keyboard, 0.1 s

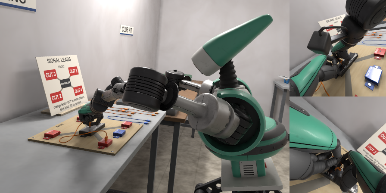R -208 382 1232, -6 100 -1, -97 -6 22, 0, tips 18 37 106, 19 55 109, 7 45 62, -10 43 56, -22 42 51. L -176 351 1162, 6 91 41, 70 26 -66, 0, tips 26 -81 92, 21 -99 126, 6 -44 74, -10 -40 66, -21 -39 59. Base. Camera 419, 1 19 98, 100 -8 0

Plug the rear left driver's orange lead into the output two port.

R> f3 s1 L> d1 f5 w4
